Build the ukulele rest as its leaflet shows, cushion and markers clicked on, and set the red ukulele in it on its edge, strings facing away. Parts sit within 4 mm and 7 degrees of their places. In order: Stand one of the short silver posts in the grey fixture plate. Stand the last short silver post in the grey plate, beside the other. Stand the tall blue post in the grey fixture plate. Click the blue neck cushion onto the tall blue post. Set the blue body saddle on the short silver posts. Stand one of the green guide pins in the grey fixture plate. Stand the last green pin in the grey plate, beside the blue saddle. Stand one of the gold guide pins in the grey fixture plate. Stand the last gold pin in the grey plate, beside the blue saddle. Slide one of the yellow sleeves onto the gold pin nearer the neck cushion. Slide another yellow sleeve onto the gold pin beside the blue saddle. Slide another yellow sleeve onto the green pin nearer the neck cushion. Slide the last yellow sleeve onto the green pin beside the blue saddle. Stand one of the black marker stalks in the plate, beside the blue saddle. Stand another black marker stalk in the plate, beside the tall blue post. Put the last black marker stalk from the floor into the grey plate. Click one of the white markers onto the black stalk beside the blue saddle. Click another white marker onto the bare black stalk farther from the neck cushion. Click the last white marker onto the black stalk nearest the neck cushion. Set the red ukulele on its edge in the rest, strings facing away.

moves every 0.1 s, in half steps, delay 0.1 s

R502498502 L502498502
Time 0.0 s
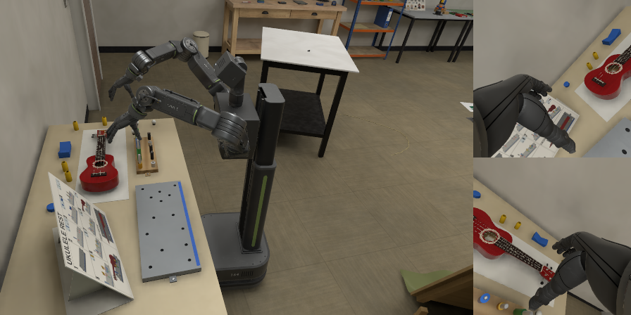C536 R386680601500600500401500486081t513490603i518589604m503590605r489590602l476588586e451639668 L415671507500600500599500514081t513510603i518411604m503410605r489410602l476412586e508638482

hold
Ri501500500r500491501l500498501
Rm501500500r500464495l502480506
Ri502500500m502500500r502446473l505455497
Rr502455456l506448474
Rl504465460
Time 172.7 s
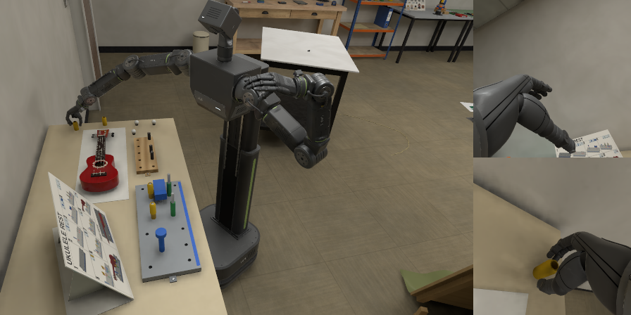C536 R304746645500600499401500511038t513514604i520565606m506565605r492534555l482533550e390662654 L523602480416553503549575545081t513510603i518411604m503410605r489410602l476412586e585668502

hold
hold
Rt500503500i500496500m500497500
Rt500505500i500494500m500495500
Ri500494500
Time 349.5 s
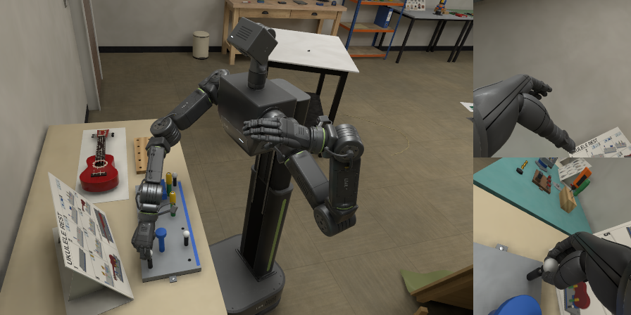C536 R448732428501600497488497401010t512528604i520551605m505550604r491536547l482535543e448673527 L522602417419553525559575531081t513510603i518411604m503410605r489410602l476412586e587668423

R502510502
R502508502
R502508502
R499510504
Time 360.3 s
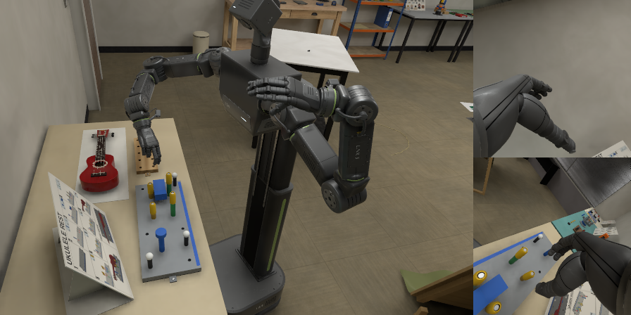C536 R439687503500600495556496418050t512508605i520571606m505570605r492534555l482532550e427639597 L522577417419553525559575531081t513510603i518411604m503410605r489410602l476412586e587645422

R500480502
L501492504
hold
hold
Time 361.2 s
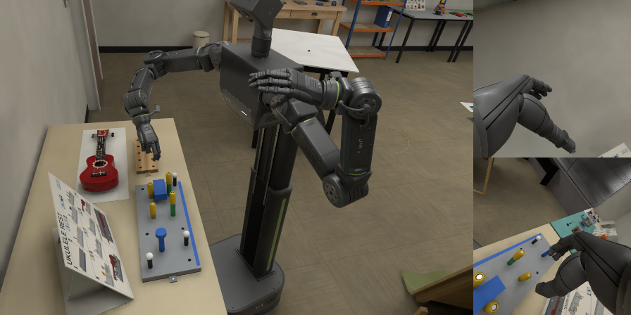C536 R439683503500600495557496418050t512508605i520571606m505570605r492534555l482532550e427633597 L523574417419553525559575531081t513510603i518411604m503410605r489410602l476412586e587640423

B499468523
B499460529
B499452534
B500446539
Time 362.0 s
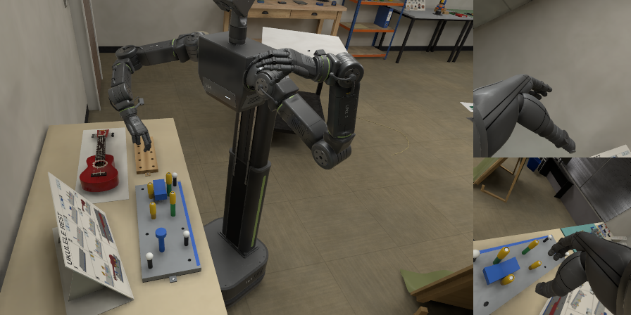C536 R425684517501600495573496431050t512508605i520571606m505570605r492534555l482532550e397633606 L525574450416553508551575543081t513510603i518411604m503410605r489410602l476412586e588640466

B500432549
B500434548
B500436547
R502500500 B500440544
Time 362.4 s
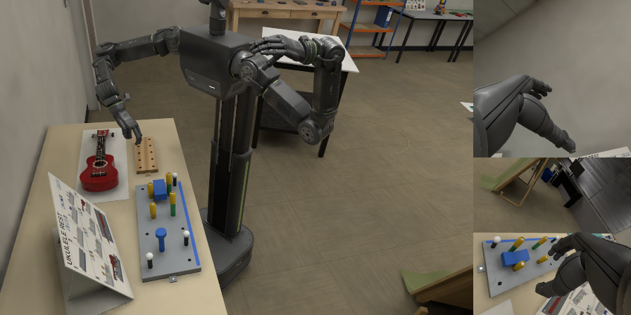C536 R414683526502600495582496443050t512508605i520571606m505570605r492534555l482532550e373633609 L522574474416553495544575549081t513510603i518411604m503410605r489410602l476412586e582640498

B499446539
B499453534
B499460529
B499467524
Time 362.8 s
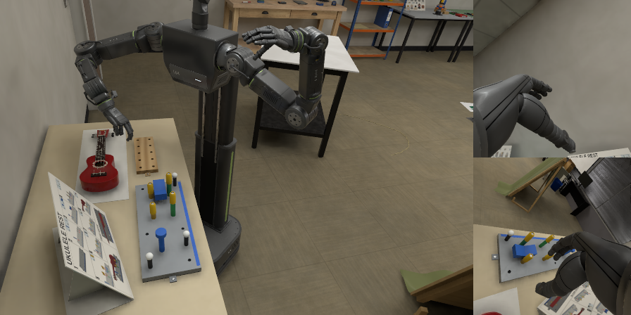C536 R404684531502600495588496452050t512508605i520571606m505570605r492534555l482532550e353633608 L517573492417553486539575554081t513510603i518411604m503410605r489410602l476412586e574640524

B499476517
B500486510
hold
hold
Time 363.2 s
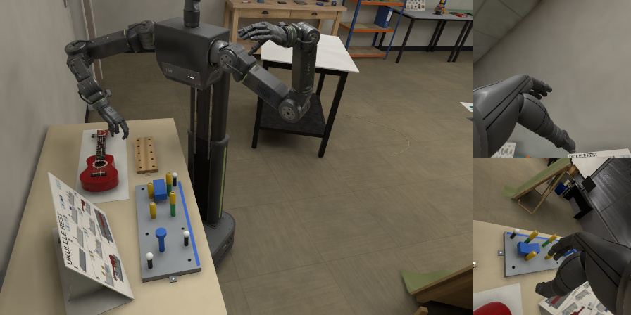C536 R400684533503600495590496456050t512508605i520571606m505570605r492534555l482532550e344633608 L514573499417554482536575556081t513510603i518411604m503410605r489410602l476412586e569640535

hold
hold
hold
hold
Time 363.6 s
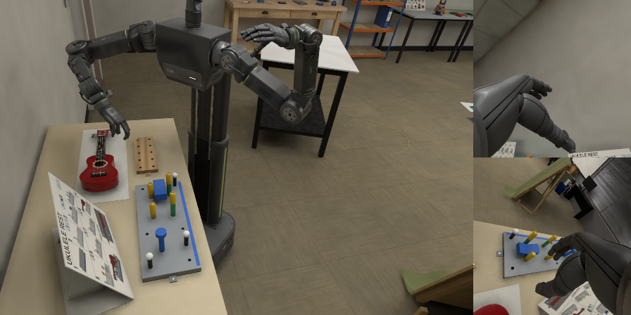C536 R401684532502600496590496456050t512508605i520571606m505570605r492534555l482532550e344633607 L516574498417553482536575556081t513510603i518411604m503410605r489410602l476412586e569640535

hold
hold
hold
hold
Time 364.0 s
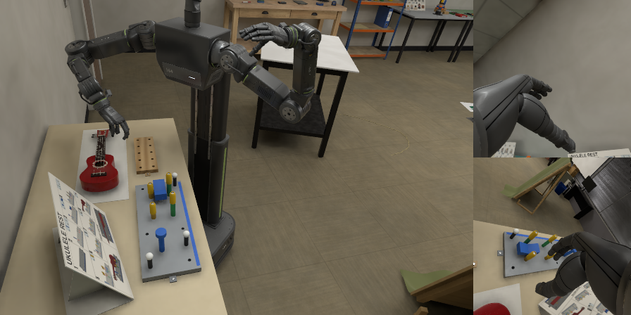C536 R401684532502600496590496456050t512508605i520571606m505570605r492534555l482532550e344633608 L515574498417553482536575556081t513510603i518411604m503410605r489410602l476412586e569640535

L501498504
hold
Rt501498500i500501500m500501500
R498500520500496500500t501493500i500507500m500507500
R496504540500490500500t500492500i500508500m500508500
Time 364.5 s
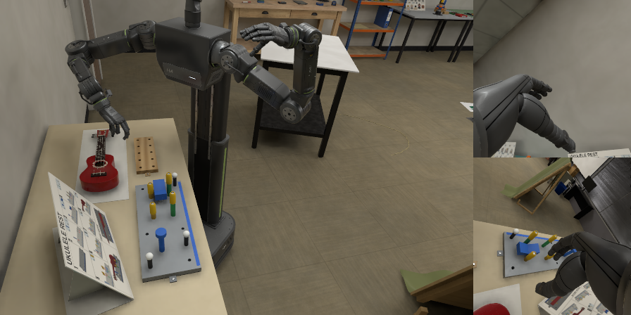C536 R401684532502600496590496456050t512508605i520571606m505570605r492534555l482532550e344633608 L516574498417553482536575556081t513510603i518411604m503410605r489410602l476412586e569640535

R490510574498482500500
R485514601498474498500
R472520621498470498500
R461526627498466498500
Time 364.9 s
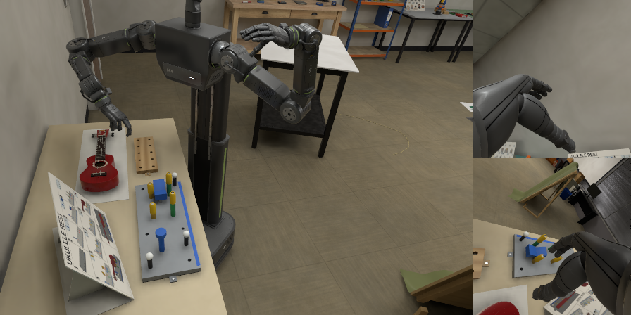C536 R399685542503600495593496465065t512501605i520579606m505578605r492534555l482532550e343633616 L516574498417553482536575556081t513510603i518411604m503410605r489410602l476412586e569640535

R449532622498464498500
R442538617498462498500
R432544608500462498500
R421550600500462498500
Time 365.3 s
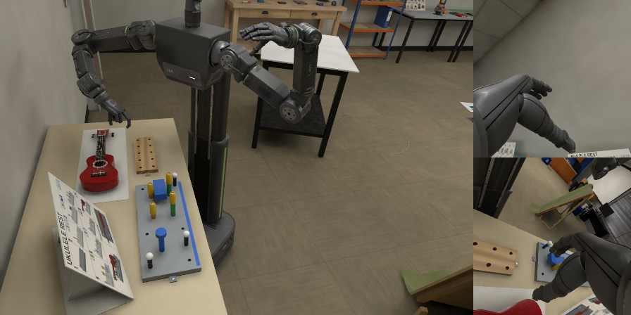C536 R391690563505600494599494485066t512500605i520579606m505578605r492534555l482532550e342629634 L516574498417553482536575556081t513510603i518411604m503410605r489410602l476412586e569640535

R413556590500464498500 L500500502
R407562580500466498500
R407570570500468498500
R407580560500470498500
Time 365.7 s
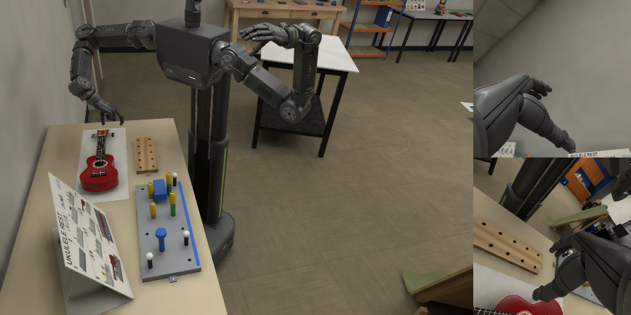C536 R377700579508600495599492507066t512500605i520579606m505578605r492534555l482532550e343626643 L516574498417553482536575556081t513510603i518411604m503410605r489410602l476412586e569640535

R414590547500474500500e499526475
R422598539500478500500
R441596528500484502500
R459590518502488502500
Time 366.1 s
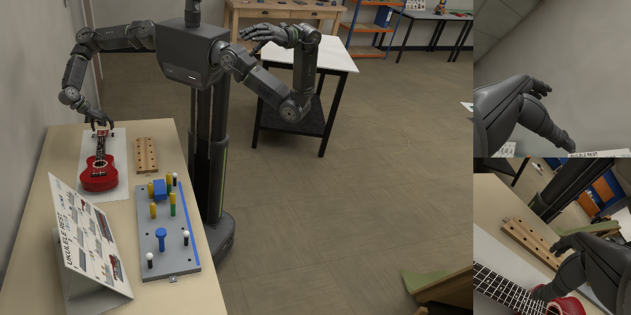C536 R361715588511599496597491523066t512500605i520579606m505578605r492534555l482532550e344630640 L515574498417553482536575556081t513510603i518411604m503410605r489410602l476412586e569640535

R478572510
R489554506
R497534503
hold
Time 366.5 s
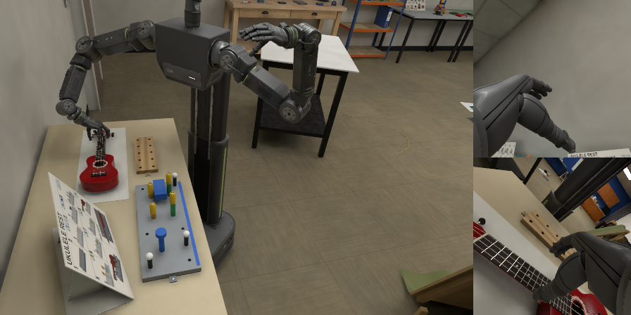C536 R356729590511599497596491528066t512500605i520579606m505578605r492534555l482532550e345638634 L515574498417553482536575556081t513510603i518411604m503410605r489410602l476412586e569640535

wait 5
R500500500
hold
hold
hold
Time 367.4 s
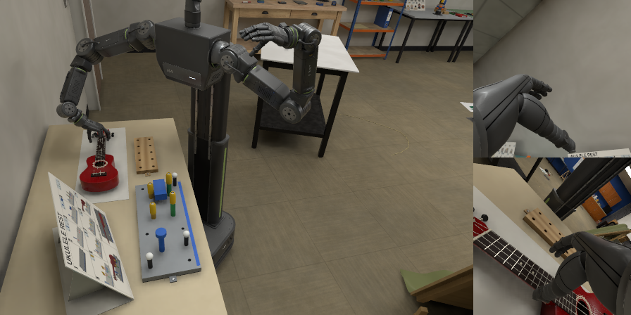C536 R356731590510599497596491528066t512500605i520579606m505578605r492534555l482532550e345639633 L515574498417553482536575556081t513510603i518411604m503410605r489410602l476412586e569640535

hold
Rt500498500i500502500m500501500r500500502
Rt500495500i499506500m499505500r500500516l501498507
Rt501492499i498509499m499508500r498511536l500503526
Rt501491499i498508499m498510500r497539545l497527539
Rr496551532l493552530
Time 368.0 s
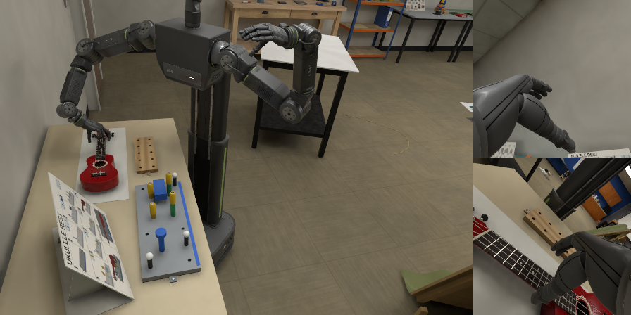C536 R356731590510599497596491528078t513494604i518586605m505584605r491536581l483531567e345639633 L515574498417553482536575556081t513510603i518411604m503410605r489410602l476412586e569640535

Rt500497499r499542512l494551511
Rr501521500l497529498
Rr501512498l500511495
Rl500506497
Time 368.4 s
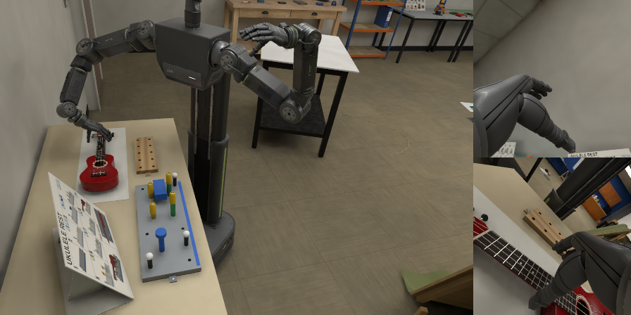C536 R356731590510599497596491528081t513490603i518587605m503589605r489584603l476582589e345639633 L515574498417553482536575556081t513510603i518411604m503410605r489410602l476412586e569640535

hold
hold
hold
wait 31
R498516502t500507502i500498501m500498500r500498500l500499501
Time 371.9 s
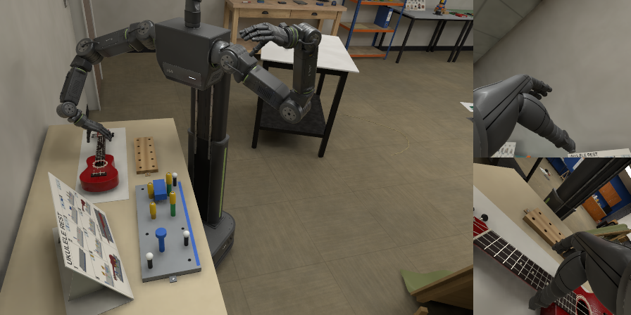C536 R356731590510599497596491528081t513490603i518588605m503589605r489590602l476588586e345639633 L515574498417553482536575556081t513510603i518411604m503410605r489410602l476412586e569640535

R498534502t500510502i500492501m500492500r500492500l500494503
R498552502500498498500t500509501i500488500m500488500r500488500l500491504
R500562500m500489500r500489500
R504564499t500503500i500498500m500495500r500495500l500495502
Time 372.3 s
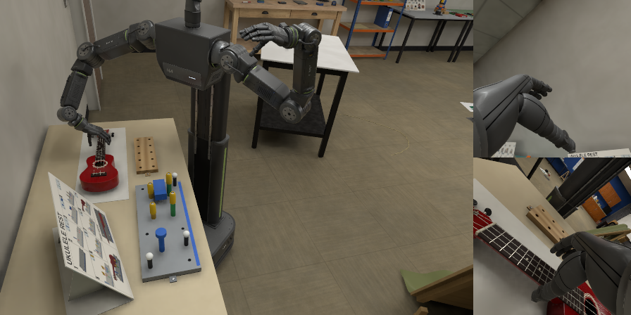C536 R355737590511599497595490529067t513499605i518577606m503580605r489581602l476581589e346643631 L516574498417553482536575556081t513510603i518411604m503410605r489410602l476412586e569640535

R506560499t500501500i500499500m500500499r500497500
R508548502t500509501i500495501m500498500
R506536501t500502500i500499500m500498500
R504520501t500506500i500498500m500497500
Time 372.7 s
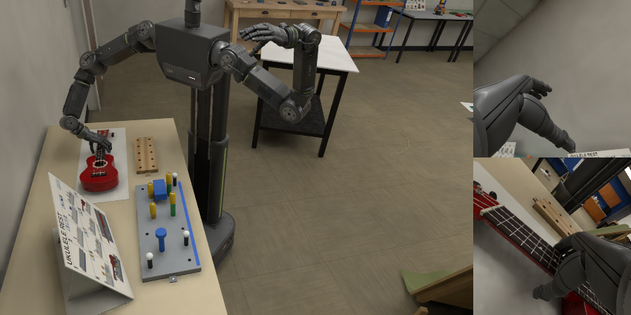C536 R356748590511599497595490529059t513504605i518574606m503577605r489576602l476578590e350651625 L515574498417553482536575556081t513510603i518411604m503410605r489410602l476412586e569640535

Rt500515499i500494500m500495500
R500502502t500498499i500501499m500501500
Rm500501500
hold
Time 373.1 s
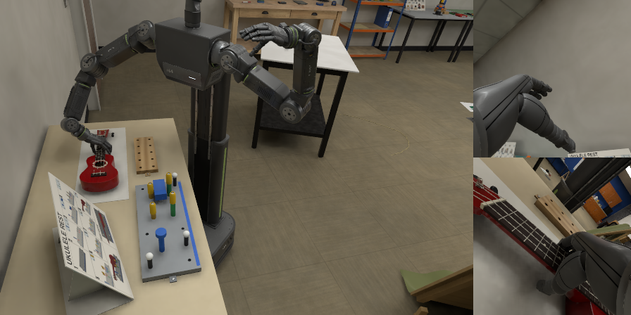C536 R356749590511599497595490529050t513510605i518572605m503574605r489576602l476578590e351652624 L516574498417553482536575556081t513510603i518411604m503410605r489410602l476412586e569640535

hold
Rt500504500i500496500m500497500r500497500l501493501
Rt500507500i500493500m500495500r500495500l501491501
Rm500495500r500495500l500492501
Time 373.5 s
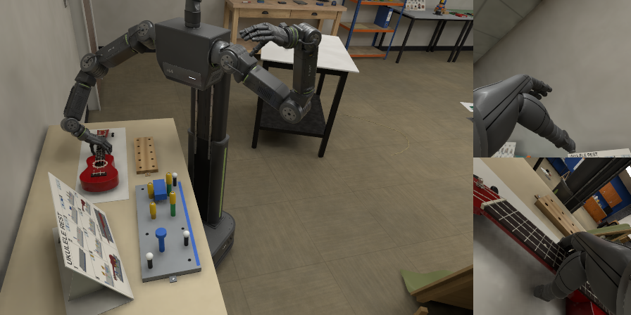C536 R356749590511599497595491529056t513505604i518573605m503574605r489575602l477574591e351652624 L516574498417553482536575556081t513510603i518411604m503410605r489410602l476412586e569640535

Rt500506500i500494500m500495500r500495500l500494500
Rt500505500i500495500m500495500r500495500l500494500
Ri500495500m500495500r500495500l500495500
Rt500504500i500495500m500495500r500495500l500494500
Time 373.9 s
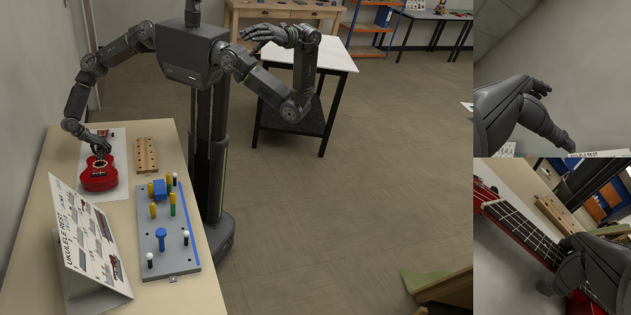C536 R356749590511599497595491529042t513512604i518565605m503568605r489569602l477565591e351652624 L516574498417553482536575556081t513510603i518411604m503410605r489410602l476412586e569640535

Rt500504500i500496500m500495500r500495500l500499500
Rt500504500i500496500m500495500r500495500
Rt500503500i500496500m500495500r500495500
Rt500504500i500496500m500495500r500495500
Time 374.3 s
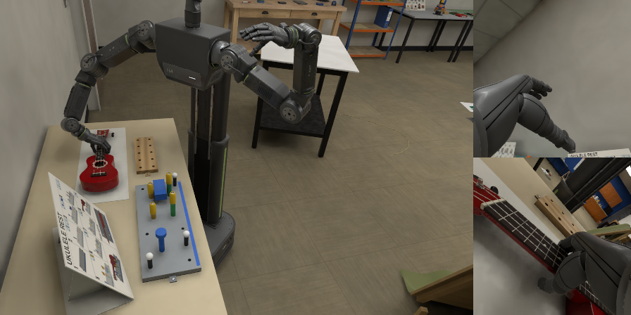C536 R356749590511599497595491529032t513517604i517560605m503562605r489563602l477564591e351652624 L516574498417553482536575556081t513510603i518411604m503410605r489410602l476412586e569640535

Ri500496500m500495500r500495500
Rt500504500i500496500m500495500r500495500
Rt500503500m500495500r500495500
Rt500503500i500496500m500495500r500495500
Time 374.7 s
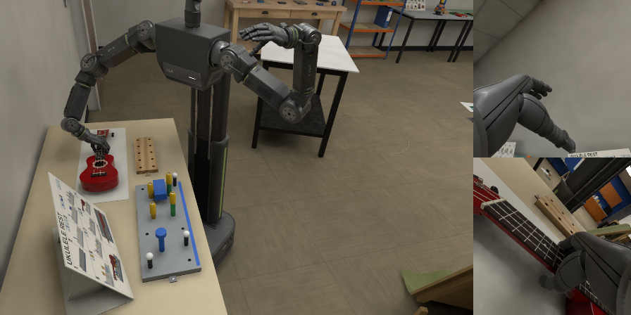C536 R356749590511599497595491529023t513520604i517556605m503556605r489557602l477564591e351652624 L516574498417553482536575556081t513510603i518411604m503410605r489410602l476412586e569640535

Rt500503500i500502500m500495500r500495500
Rt500504500i500502500m500495500r500495500
Rm500495500r500495500
Rt499504500m500495500r500499500
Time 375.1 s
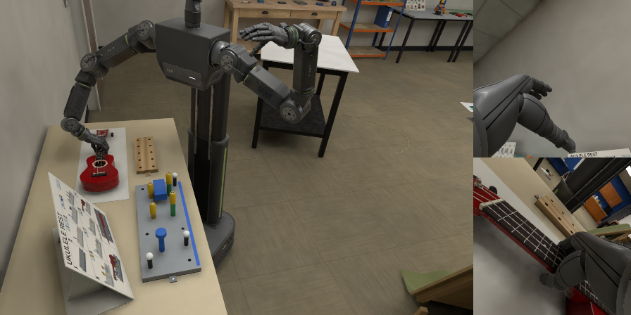C536 R356749590511599497595491529017t513524604i518557605m503550605r489552602l477564591e351652624 L516574498417553482536575556081t513510603i518411604m503410605r489410602l476412586e569640535

Rt499499500m500495500
Rm500495500r500500499
Rt501507499i500497500m500498499r500498499l500499500
Rt502522493i500490498m500496497r501497499l500498500
